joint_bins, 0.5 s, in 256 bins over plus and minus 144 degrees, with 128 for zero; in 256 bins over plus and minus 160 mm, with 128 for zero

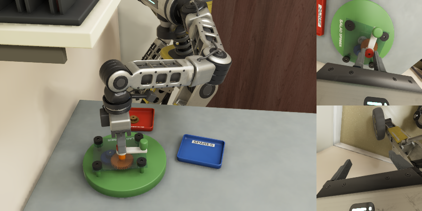R joints -42 9 -1 83 9 -41 0, 42 -272 459, 0 0 -100, 0 100 0, 110. L joints 71 70 -59 73 -100 101 -16, 449 513 944, 0 0 -100, 28 96 0, 24. Torso joints 377. Base. Camera 661 1136 1532, -37 -73 -58, -89 45 0

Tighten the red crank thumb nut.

128 128 128 128 128 128 128 255 131 129 123 128 130 127 72 0 127 128 128 128
